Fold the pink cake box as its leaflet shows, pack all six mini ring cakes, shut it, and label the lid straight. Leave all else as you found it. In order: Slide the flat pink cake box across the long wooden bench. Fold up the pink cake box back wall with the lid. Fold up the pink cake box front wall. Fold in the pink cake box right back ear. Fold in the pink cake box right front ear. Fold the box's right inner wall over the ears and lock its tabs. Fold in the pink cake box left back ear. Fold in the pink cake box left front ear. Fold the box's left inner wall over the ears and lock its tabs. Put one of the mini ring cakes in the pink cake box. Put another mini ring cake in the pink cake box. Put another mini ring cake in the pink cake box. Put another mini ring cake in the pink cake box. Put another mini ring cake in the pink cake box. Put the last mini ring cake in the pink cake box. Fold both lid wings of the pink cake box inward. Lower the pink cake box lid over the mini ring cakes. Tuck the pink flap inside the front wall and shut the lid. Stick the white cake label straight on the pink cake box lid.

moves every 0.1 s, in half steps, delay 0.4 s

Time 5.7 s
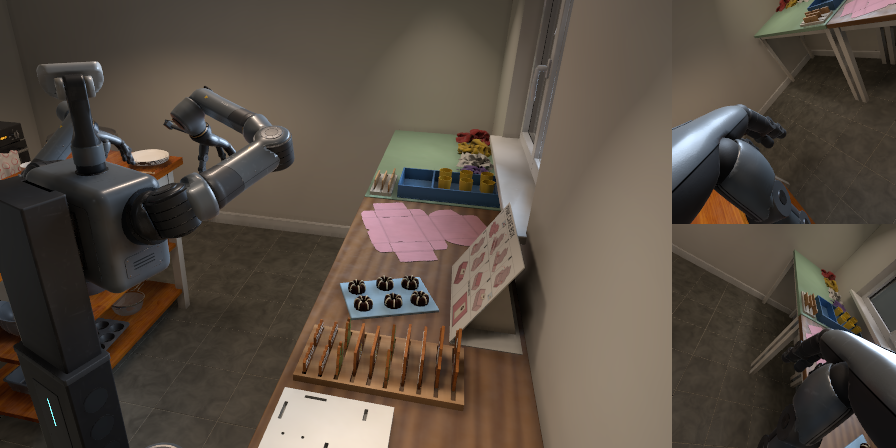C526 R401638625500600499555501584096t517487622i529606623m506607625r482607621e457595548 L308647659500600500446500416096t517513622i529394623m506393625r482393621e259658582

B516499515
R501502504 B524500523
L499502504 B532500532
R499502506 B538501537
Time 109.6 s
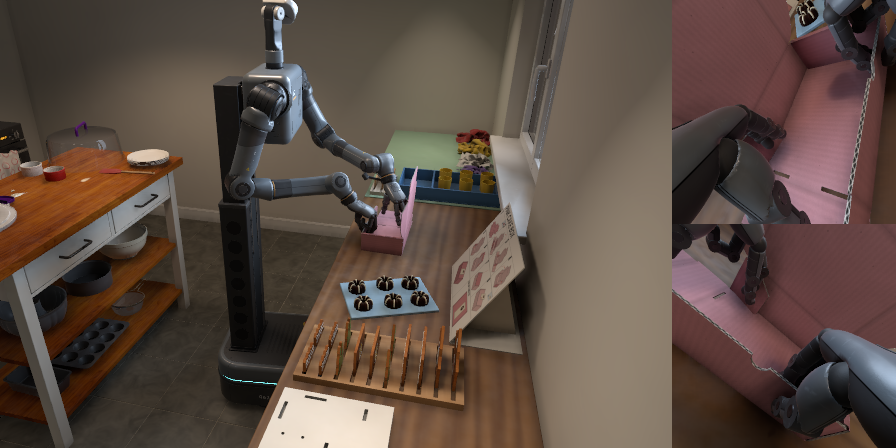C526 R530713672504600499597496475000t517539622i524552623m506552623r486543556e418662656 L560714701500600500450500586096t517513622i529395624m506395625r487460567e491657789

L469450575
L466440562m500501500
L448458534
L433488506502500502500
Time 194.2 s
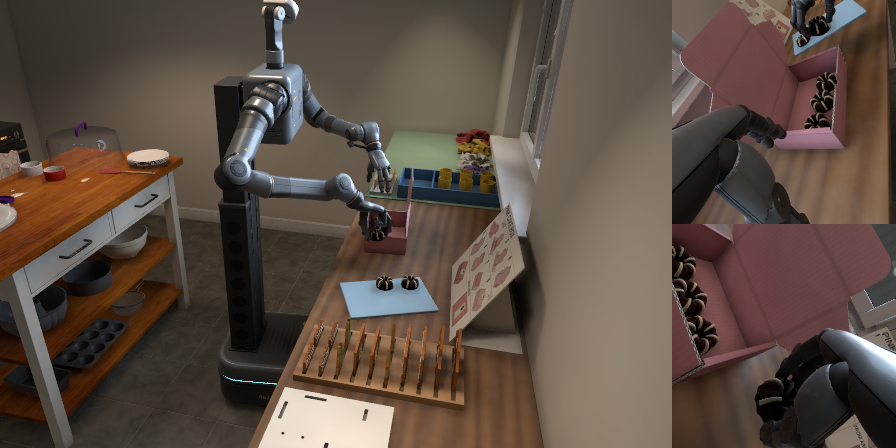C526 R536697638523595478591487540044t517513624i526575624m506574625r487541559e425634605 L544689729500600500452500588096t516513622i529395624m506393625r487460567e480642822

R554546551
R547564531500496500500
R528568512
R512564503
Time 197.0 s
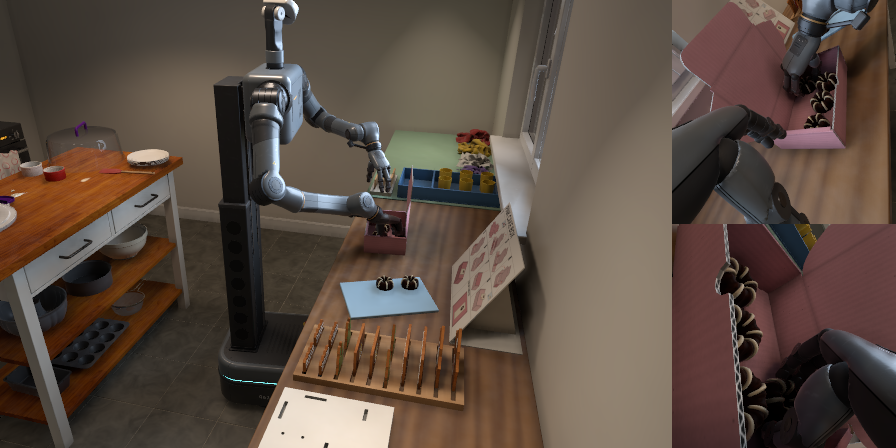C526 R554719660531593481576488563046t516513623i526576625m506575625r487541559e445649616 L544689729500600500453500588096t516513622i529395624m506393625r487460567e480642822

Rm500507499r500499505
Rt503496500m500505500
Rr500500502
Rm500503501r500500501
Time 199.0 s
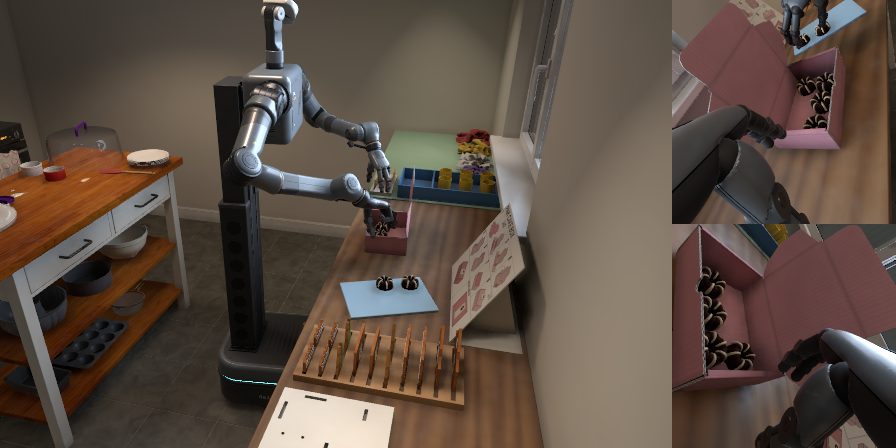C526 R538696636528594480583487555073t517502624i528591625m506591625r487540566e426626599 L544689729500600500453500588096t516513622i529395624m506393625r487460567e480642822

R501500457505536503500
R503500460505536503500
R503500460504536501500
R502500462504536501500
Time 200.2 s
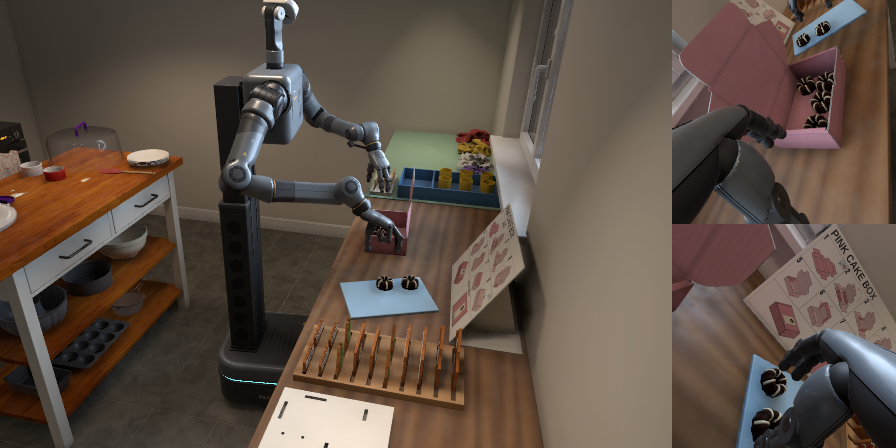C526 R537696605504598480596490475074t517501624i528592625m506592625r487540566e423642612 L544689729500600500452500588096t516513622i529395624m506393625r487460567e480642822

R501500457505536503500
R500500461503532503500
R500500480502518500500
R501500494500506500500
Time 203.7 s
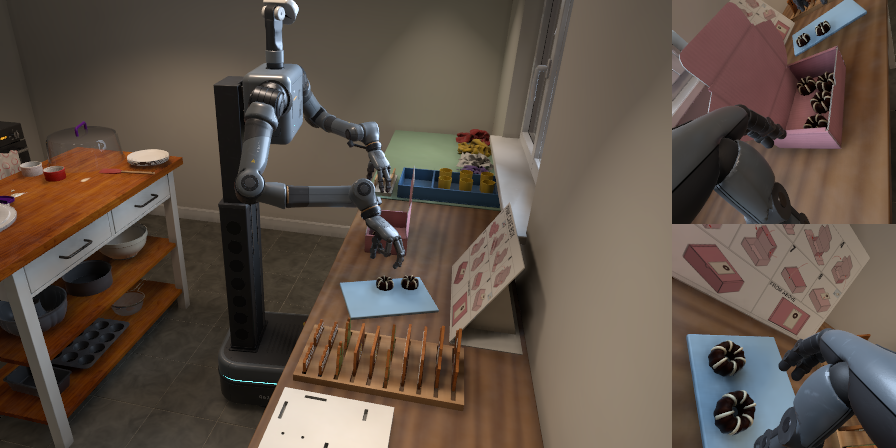C526 R538696590493599487575497434074t517501624i528592625m506592625r487540566e432648616 L544689729500600500453500588096t516513622i529395624m506393625r487460567e480642822

R502556502t500499500i500499500m500500499r500500501
R500546502t500503500i500497500m500498500r500500499
R498528500t500501500i500501500m500501501r500500501
Rt500501500i500501500
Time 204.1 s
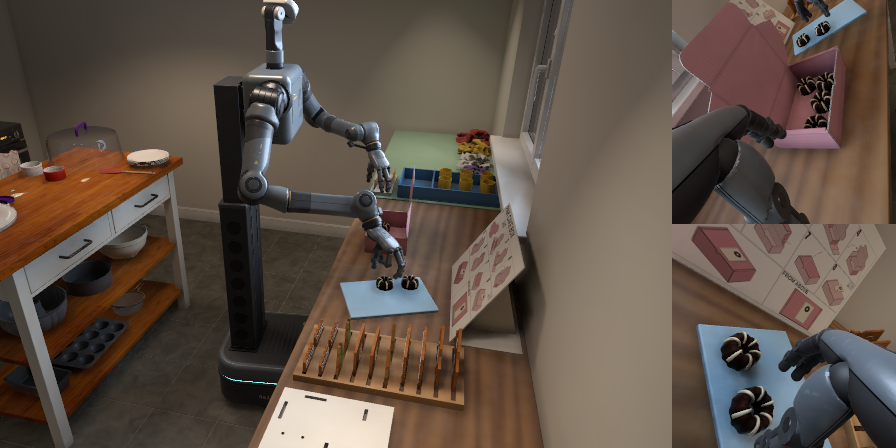C526 R540710591493599487575497434072t517502624i528591625m506591625r487540566e435651619 L544689729500600500452500588096t516513622i529395624m506393625r487460567e480642822

Ri500501500
Rt500501500i500497500m500497500
Rt500503500i500495500m500495500
hold
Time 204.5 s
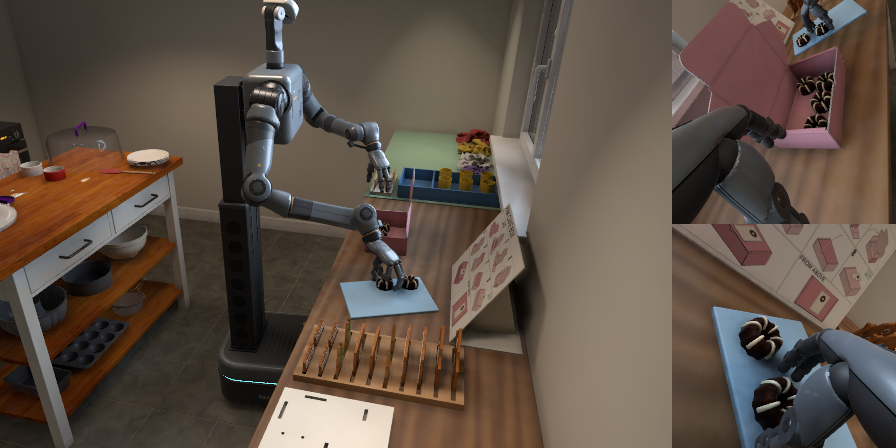C526 R540718591493599487575497434069t517504624i527589625m506590625r487540566e436653621 L544689729500600500452500588096t516513622i529395624m506393625r487460567e480642822

Rt500504500i500495500m500495500
Rt500504500i500495500m500495500
Ri500495500m500495500
Rt500504500i500495500m500495500
Rt500504500i500495500m500494500
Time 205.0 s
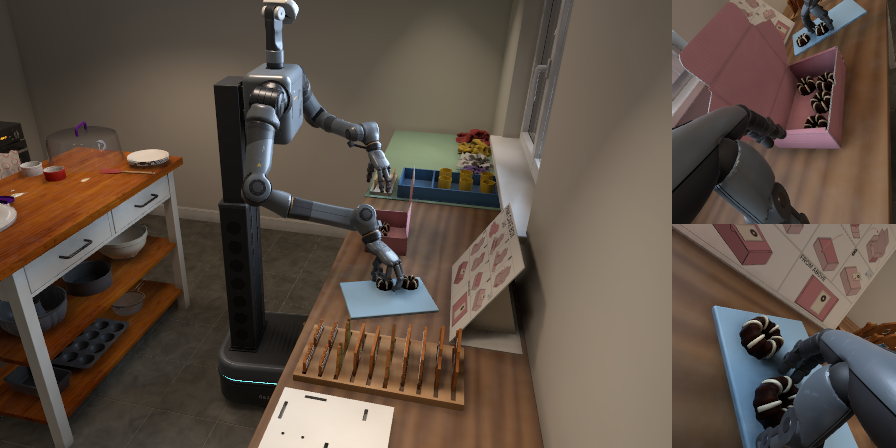C526 R540718591493599487575497434064t516506624i527585625m506586625r487540566e436653621 L544689729500600500453500588096t516513622i529395624m506393625r487460567e480642822

Rt500504500i500495500m500494500
Rt501499500i500500499m500494500
Ri500501500m500494500
Rt501502500i500499500m500499499
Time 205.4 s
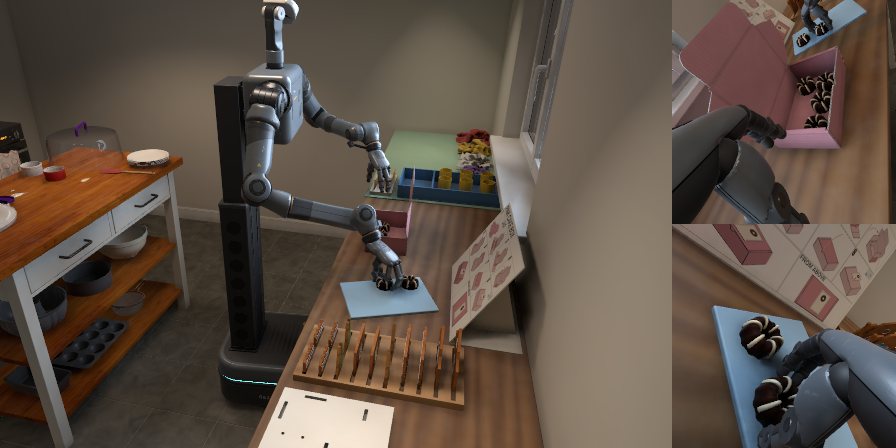C526 R540718591493599487575497434054t516509624i527580625m506580625r487540566e436653621 L544689729500600500453500588096t516513622i529395624m506393625r487460567e480642822

Rt500508500i500496500m500498499r500500498
Rm500499499r500500497
hold
Rm500497500r500500497
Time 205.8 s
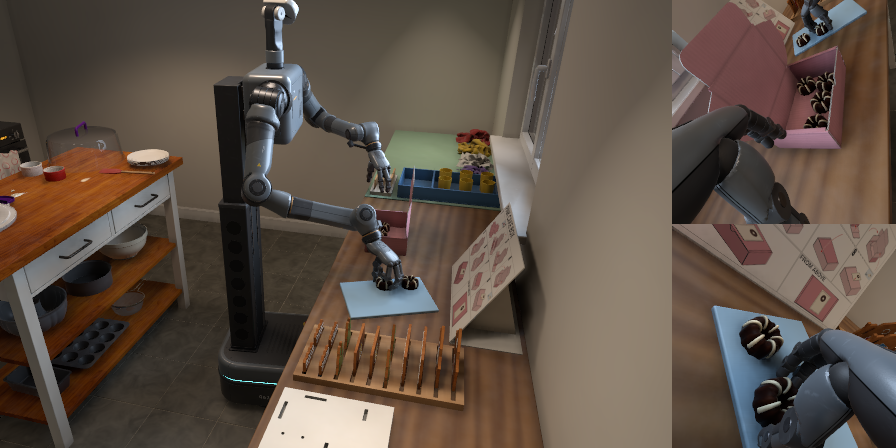C526 R540718591493599487575497434052t517508624i526579624m506574625r487540566e436653621 L544689729500600500453500588096t516513622i529395624m506393625r487460567e480642822

R500496500m500497499r500500497
R500476500
R500456500
R500446500r500501498
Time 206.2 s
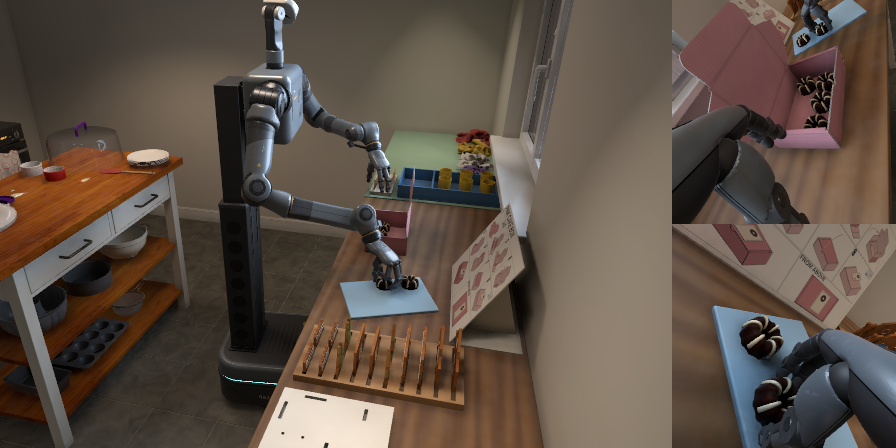C526 R540718591493599487575497434049t516510624i526577625m506575625r487540564e436653621 L544689729500600500453500588096t516513622i529395624m506393625r487460567e480642822

R500448500e496486483
R500466500
hold
Ri500496500m500497500
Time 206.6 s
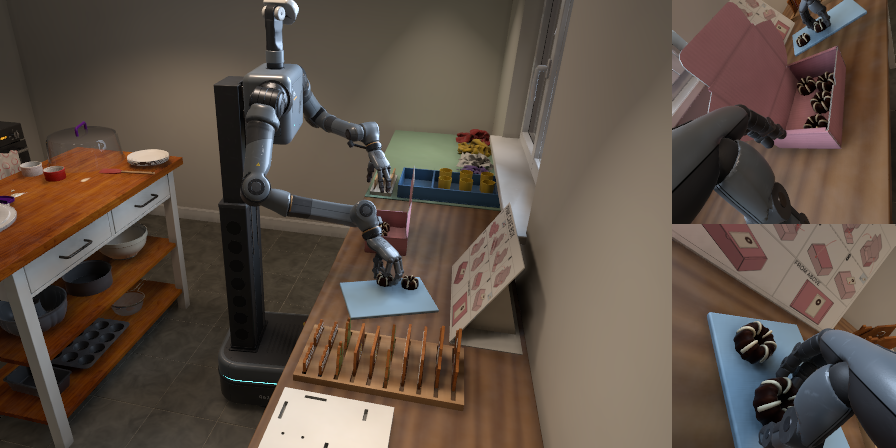C526 R540712591494599487575497434048t516511624i526577624m506574624r487540561e435652619 L544689729500600500453500588096t516513622i529395624m506393625r487460567e480642822

hold
hold
hold
hold
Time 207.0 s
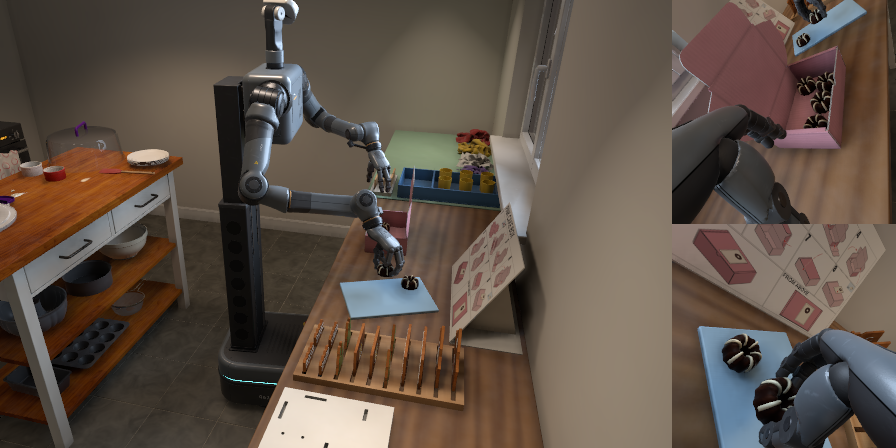C526 R540706591494599487575496434047t516511624i526577624m506574624r487541559e434650617 L544689729500600500453500588096t516513622i529395624m506393625r487460567e480642822

hold
hold
Rt500506499
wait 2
R500470502498492500500t500506500i500497500m500497500
R499444504496482499500
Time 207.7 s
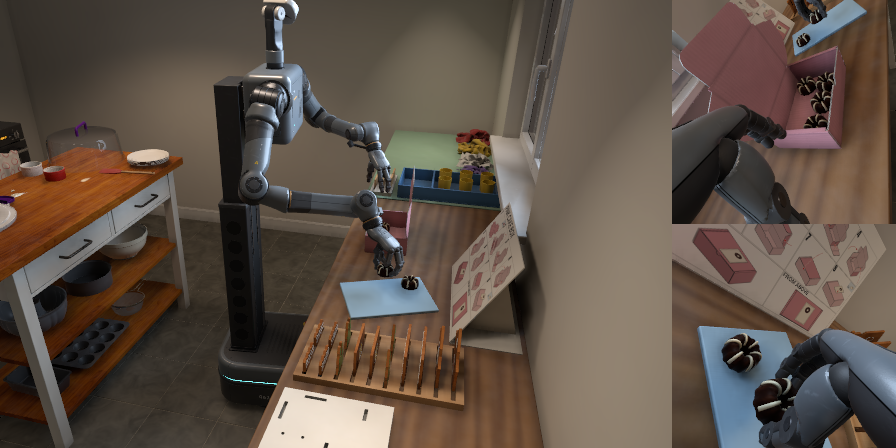C526 R540706591493599487575497434046t516512624i526575625m506573625r487541559e434650617 L544689729500600500453500588096t516513622i529395624m506393625r487460567e480642822

R496454507496474499500
R496480509497468497500
R496494509497464497500
R497498512494464499500
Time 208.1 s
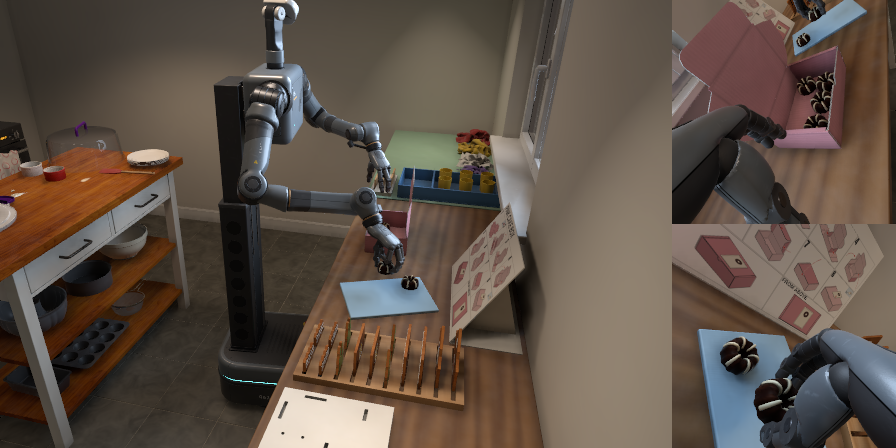C526 R540700591495599485579495439045t516512624i526575625m506573625r487541559e432648615 L544689729500600500452500588096t516513622i529395624m506393625r487460567e480642822

R498500518494464499500
R494500525495464497500
R494498536495466497500
R495500544496466499500
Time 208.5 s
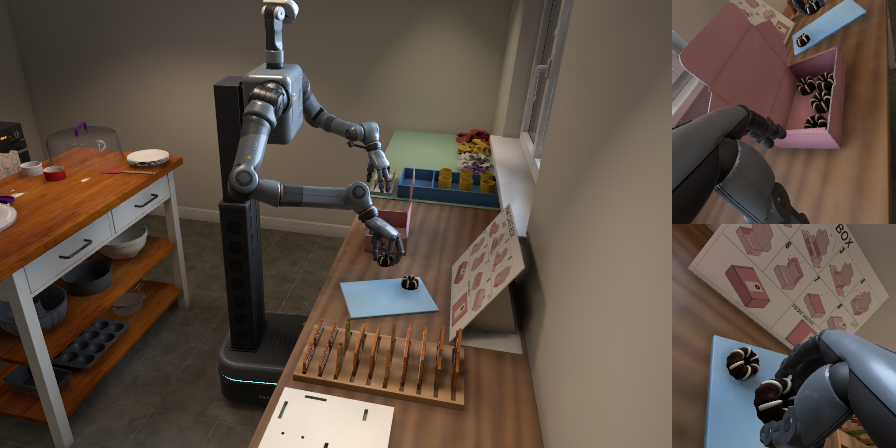C526 R539697593501598481592492462045t516513624i526575625m506573625r487541559e426642611 L544689729500600500453500588096t516513622i529395624m506393625r487460567e480642822

R495500558496466499500e487474485
R495498571495464497500
R495498581495464497500
R495498587496466499500
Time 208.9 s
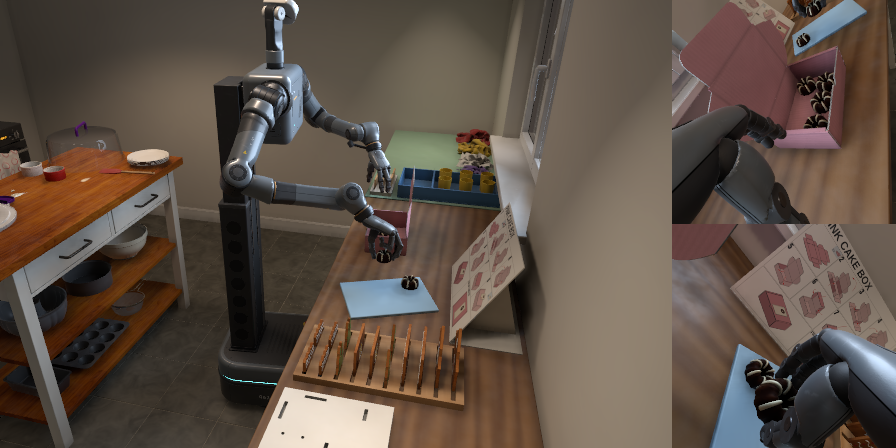C526 R538697601508597478599489488044t516513624i526575625m506572625r487541559e422637608 L544689729500600500453500588096t516513622i529395624m506393625r487460567e480642822

R496498591496466499500
R500500592495464497500
R506500593495464497500
R510498596496466499500
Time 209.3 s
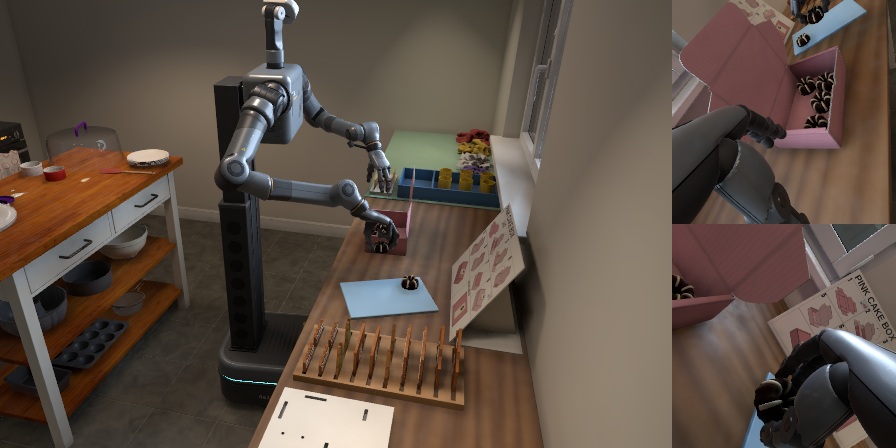C526 R537697618516596477598488515044t516513624i526575625m506572625r487541559e420634606 L544689729500600500453500588096t516513622i529395624m506393625r487460567e480642822

R518500598496466499500
R524500597496466499500
R528500596496468499500
R534504597497470497500
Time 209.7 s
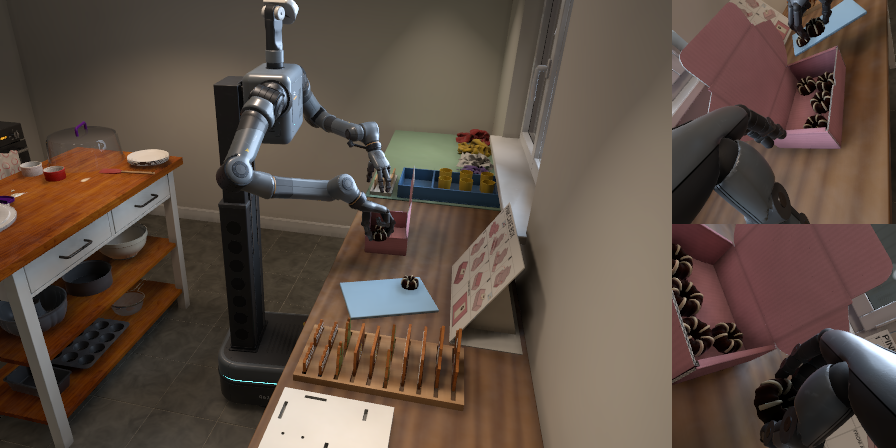C526 R538696639524595478590487541044t516513624i526575625m506572625r487541559e424635606 L544689729500600500452500588096t516513622i529395624m506393625r487460567e480642822

R544514589498476498500
R553526577500484500500
R554544555500492500500
R548562533
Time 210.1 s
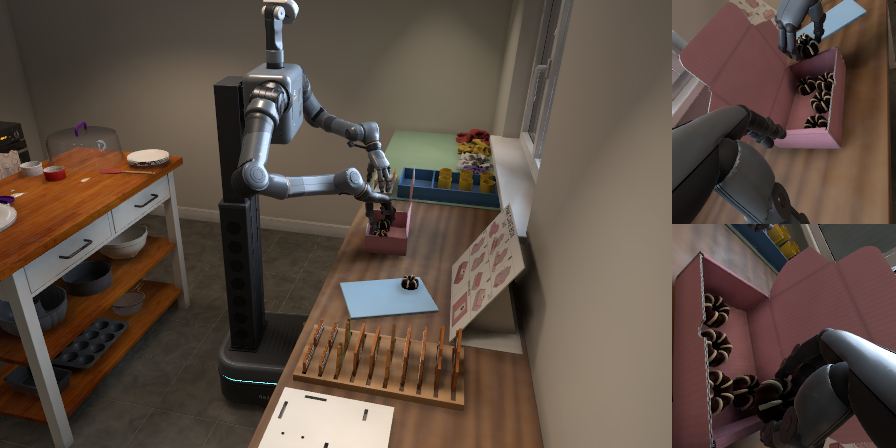C526 R544697661530593481577488562044t516513624i526575625m506572625r487541559e437640607 L544689729500600500452500588096t516513622i529395624m506393625r487460567e480642822

R532568515
R514566501
R501556496
R498540498
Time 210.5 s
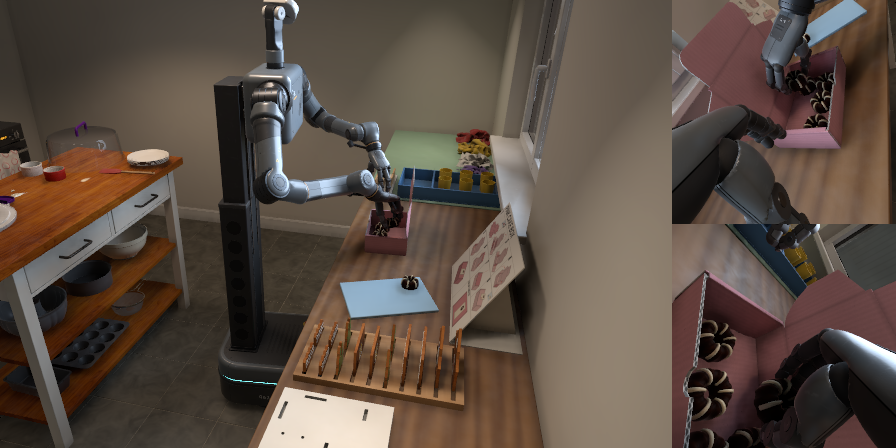C526 R555706674532593483572488569044t516513624i526575625m506572625r487541559e451649616 L544689729500600500452500588096t516513622i529395624m506393625r487460567e480642822

R498520500
hold
hold
hold
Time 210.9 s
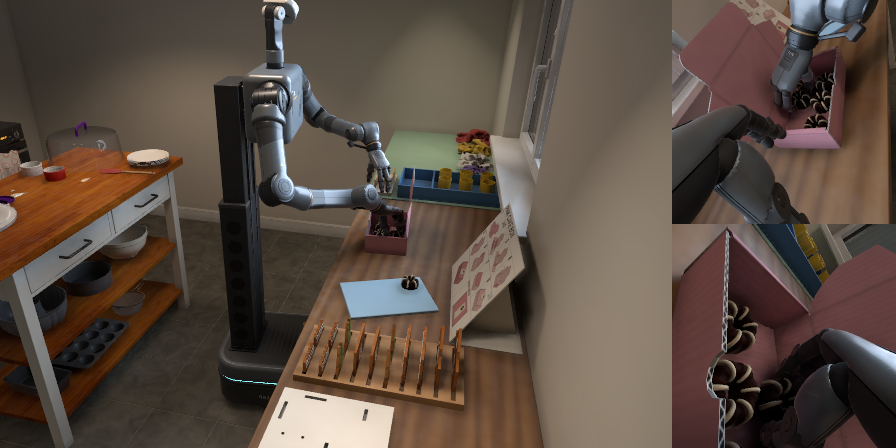C526 R557718674532593483572488568044t516513624i526575625m506572625r487541559e452653621 L544689729500600500453500588096t516513622i529395624m506393625r487460567e480642822

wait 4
Rt502505499i500497499m500497498
hold
hold
hold
Rm500497500
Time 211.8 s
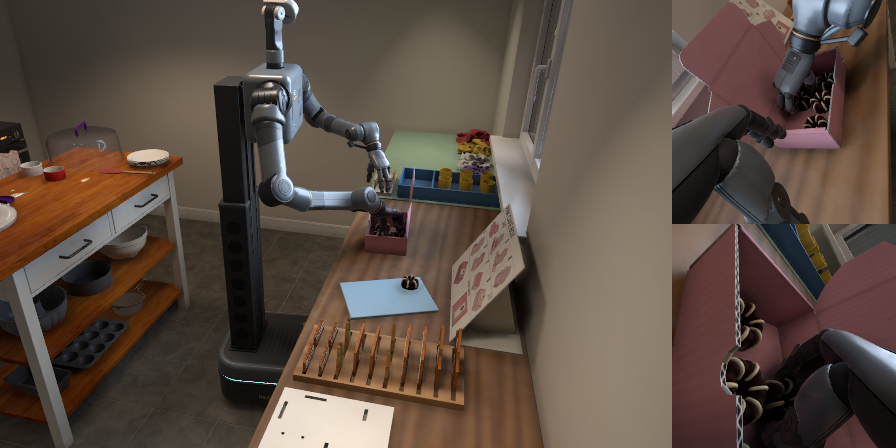C526 R557719674532593483572488568044t515513624i526575625m506573625r487541559e451653621 L544689729500600500453500588096t516513622i529395624m506393625r487460567e480642822

Rt501502500i500499500m500499500
Rt500499500i500501500m500501500
hold
Rt500498500i500502500m500502500
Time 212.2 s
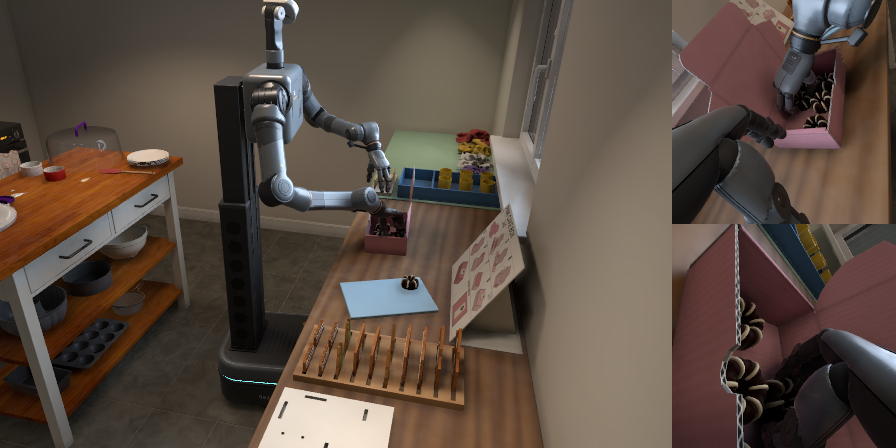C526 R557719674532593483572488568044t516513623i526575624m506572624r487541559e451653621 L544689729500600500453500588096t516513622i529395624m506393625r487460567e480642822

Rt500497500i500502500m500502500
Rt500495500i500504500m500504500
Rt501493500i501506500m500509500r500499503
Rr500499505
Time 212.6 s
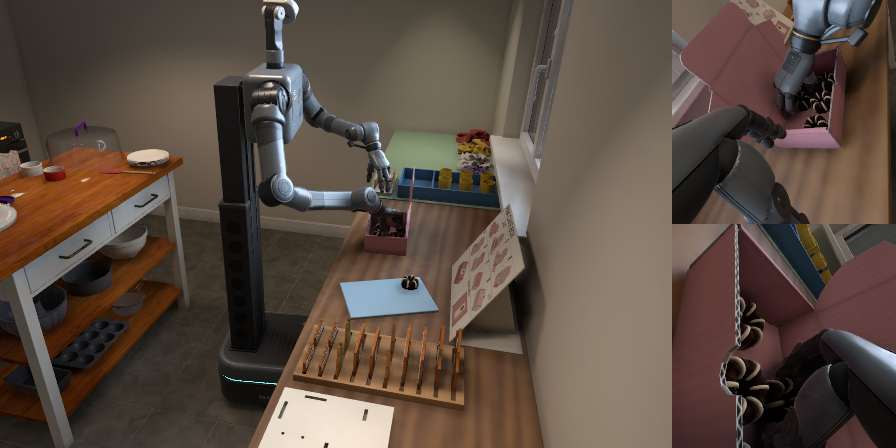C526 R557719674532593483572488568046t515512623i526576624m506574625r487541559e451653621 L544689729500600500452500588096t516513622i529395624m506393625r487460567e480642822

Rt502494501r500499506
Rt503496501i500502500m500504500
hold
Rr500500501
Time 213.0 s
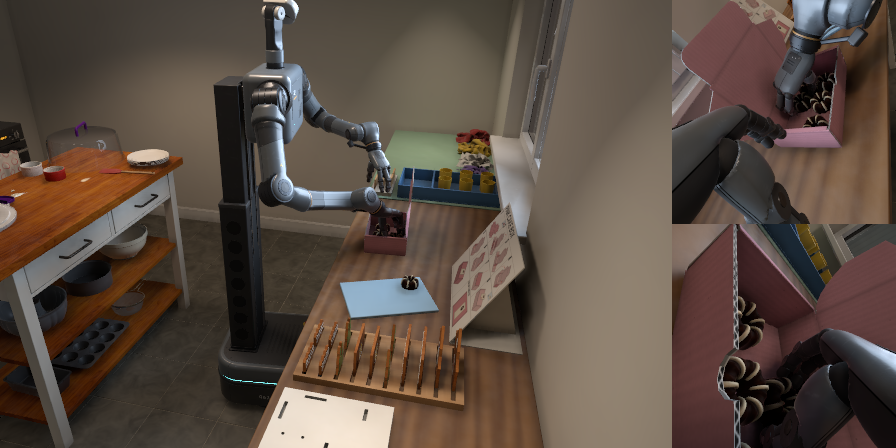C526 R557719674532593483572488568057t515508623i527582624m506581625r487540562e451653621 L544689729500600500452500588096t516513622i529395624m506393625r487460567e480642822

R502502498t502502500
R502500498t501505500i500498500m500498499
R500476500t501512500i500494500m500495499r500501498
R500442500t501519499i499491500m500491499r500500497
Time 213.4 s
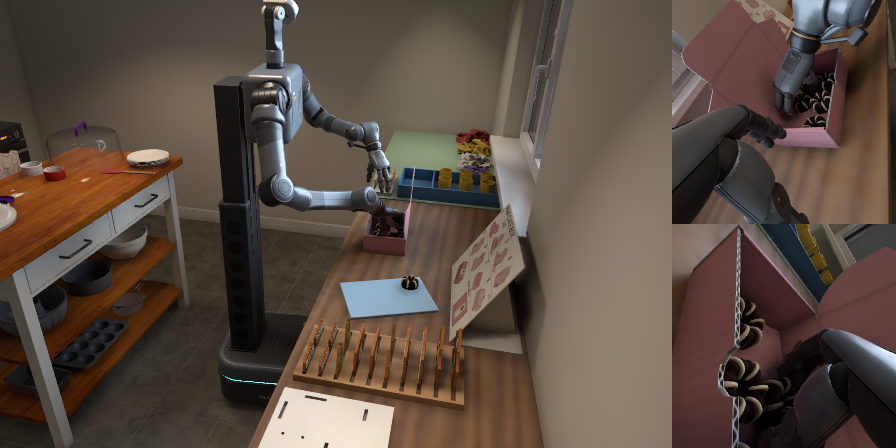C526 R557719674532593483572488568061t516506624i527584624m506583625r487540566e451653621 L544689729500600500453500588096t516513622i529395624m506393625r487460567e480642822

R496418501t500499500i500502500m500502501r500500501
R489410502t500497500i500502500m500502501
R476424480t500487500i501509500m500509500
R462448447t500487500i501511500m500511500e467448444
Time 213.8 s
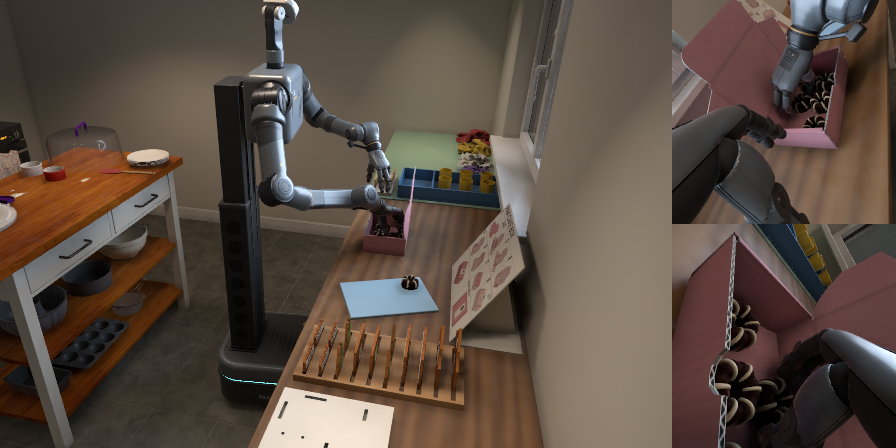C526 R557713674532593483572488568046t517516624i526579624m506579624r487540564e452651619 L544689729500600500453500588096t516513622i529395624m506393625r487460567e480642822

R457474423
R456490411
R454498408
R456500409
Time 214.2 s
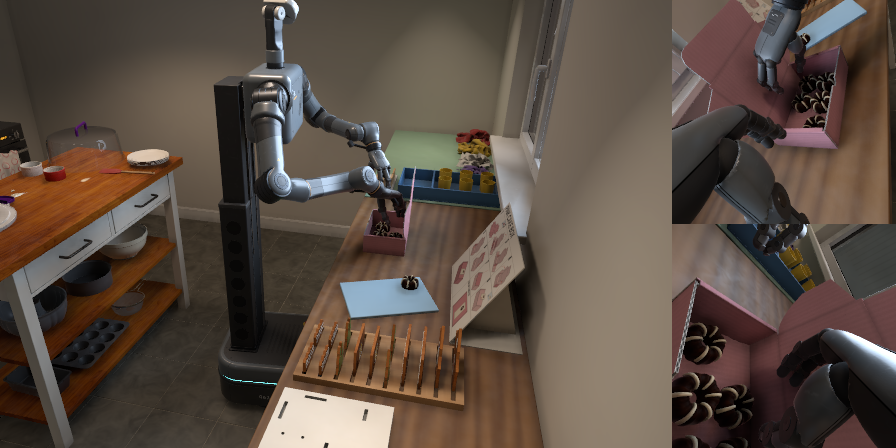C526 R552697669532593483572488568061t517508624i527586625m506586624r487540567e448643609 L544689729500600500453500588096t516513622i529395624m506393625r487460567e480642822

R461500408
R467498405
R480500402
R492502398
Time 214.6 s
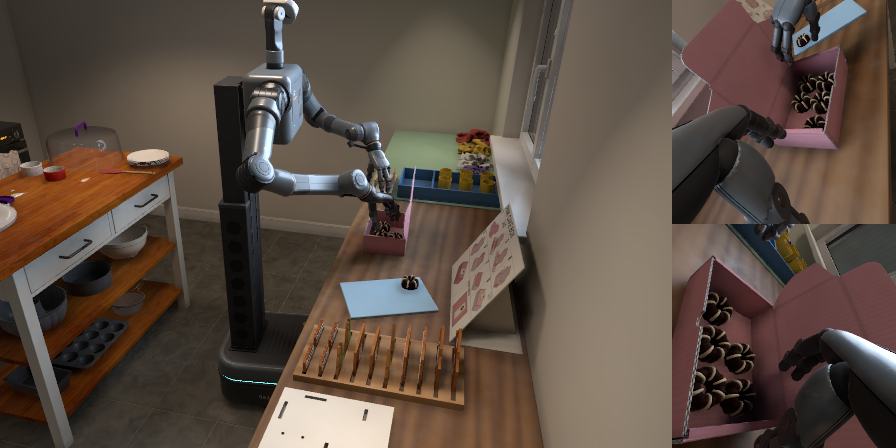C526 R542696649532593483572487568074t517501624i528591625m506592625r487540567e436628598 L544689729500600500453500588096t516513622i529395624m506393625r487460567e480642822

R504504398
R512504400
R519500404500506500500
R525498411502516502500
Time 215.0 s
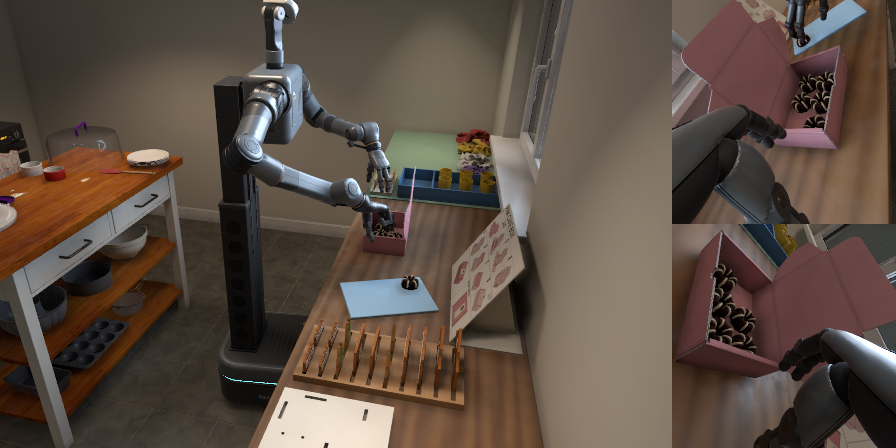C526 R538696627532593483572487568074t517501624i528591625m506592625r487540567e432611593 L544689729500600500453500588096t516513622i529395624m506393625r487460567e480642822

R527500430505526505500
R527500451505532505500
R523500468505536505500
R521500478505536503500
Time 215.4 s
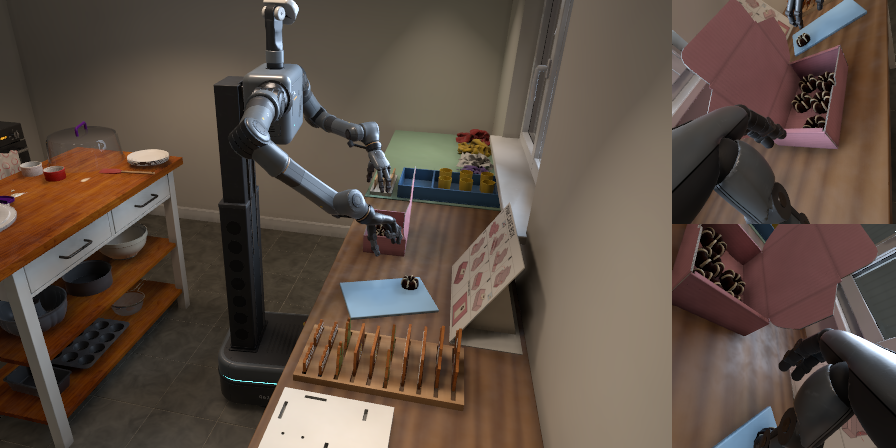C526 R542696606530594482576487564074t517501624i528591625m506592625r487540567e439601590 L544689729500600500452500588096t516513622i529395624m506393625r487460567e480642822

R520500482505534503500
R521498486505534503500
R523498489507536504500
R521500488507536506500
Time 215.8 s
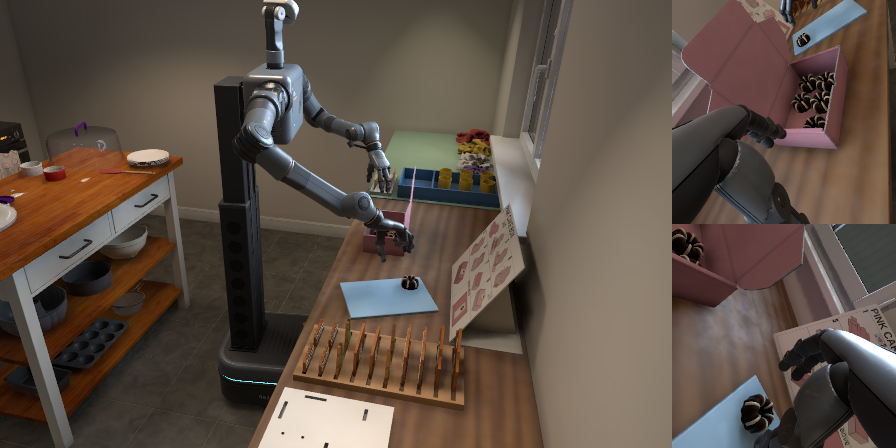C526 R546696598523595480589488545074t517501624i528591625m506592625r487540567e439605591 L544689729500600500452500588096t516513622i529395624m506393625r487460567e480642822

R521500490505534505500
R520500492505534503500
R521498490505534503500
R521500490505534503500
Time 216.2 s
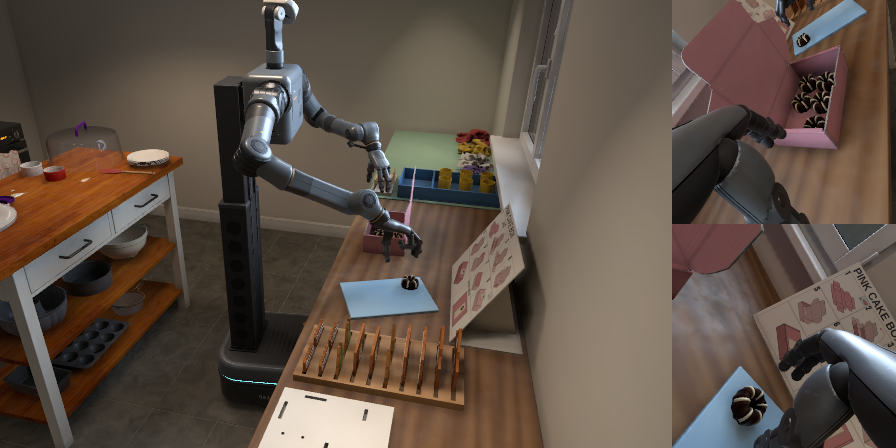C526 R552696595513597481598490516074t517501624i528591625m506592625r487540567e439619594 L544689729500600500453500588096t516513622i529395624m506393625r487460567e480642822

R521500490505534503500
R519500490505534505500
R514498493503524503500
hold
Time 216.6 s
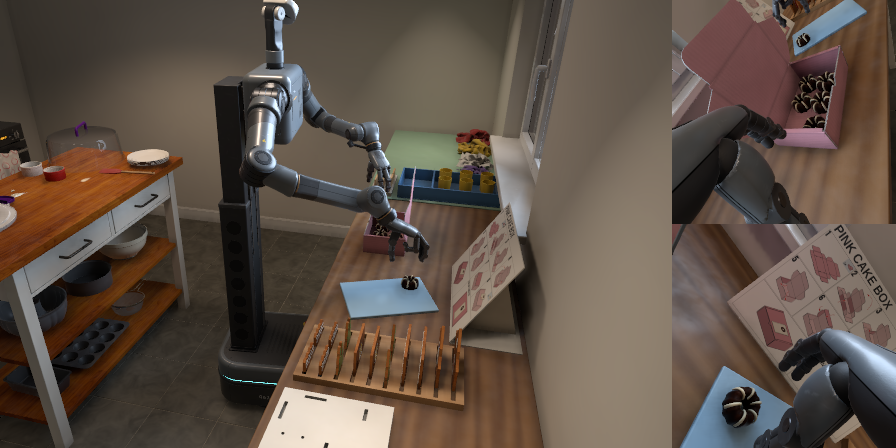C526 R556696593505598483599493490074t517501624i528591625m506592625r487540567e443628598 L544689729500600500453500588096t516513622i529395624m506393625r487460567e480642822

hold
hold
hold
hold
